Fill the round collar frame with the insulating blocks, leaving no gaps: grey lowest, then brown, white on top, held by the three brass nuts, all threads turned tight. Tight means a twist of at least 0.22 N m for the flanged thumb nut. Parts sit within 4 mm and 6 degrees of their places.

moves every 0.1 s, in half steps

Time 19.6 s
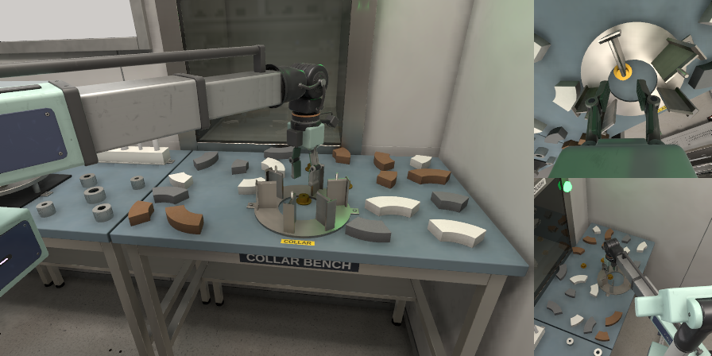C526 R518586423500600500566500425044e499527406

R500566500
R500564500
R500552500
R500538500500500500468
R500522500
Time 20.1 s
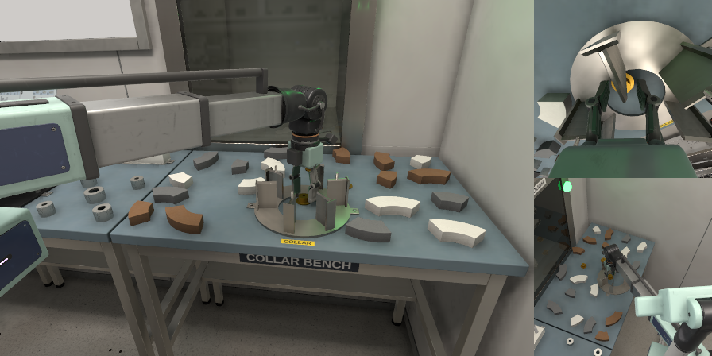C526 R518597423500600500566500425044e499537406

hold
hold
hold
hold
R500494500
R500472500
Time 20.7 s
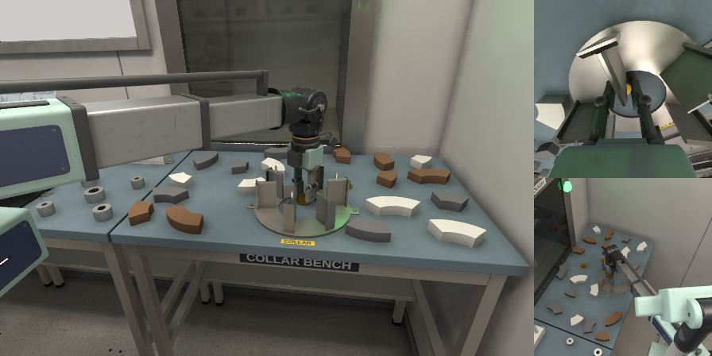C526 R518597423500600500566500425025e499538406

R500444500
R500420500
R500410500
R500406500
R500408500
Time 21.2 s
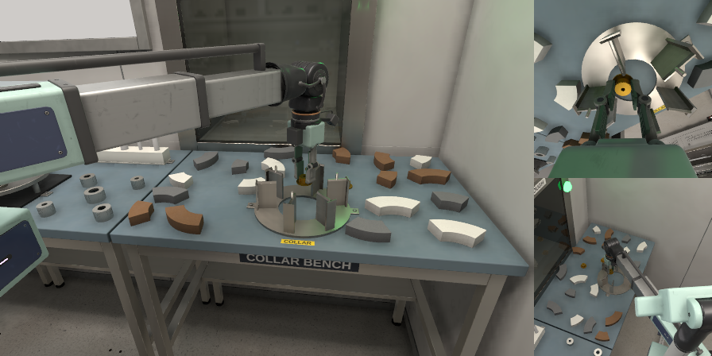C526 R518581423500600500566500425025e499526406

R502414504
R504424514
R517442547
R532462587
R547494626
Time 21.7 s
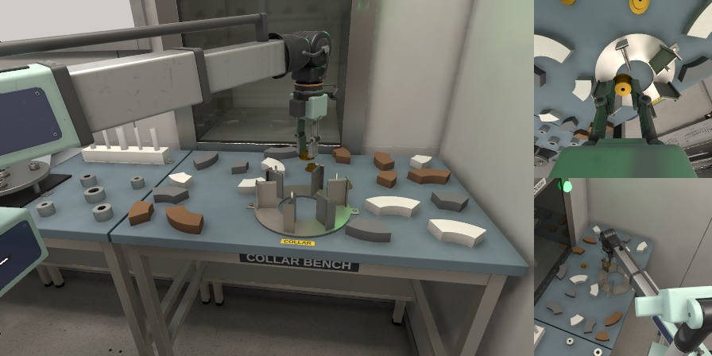C526 R521569431500600500566500425025e501514412

R554530647
R549580636
R539618607
R524618564
R511598530
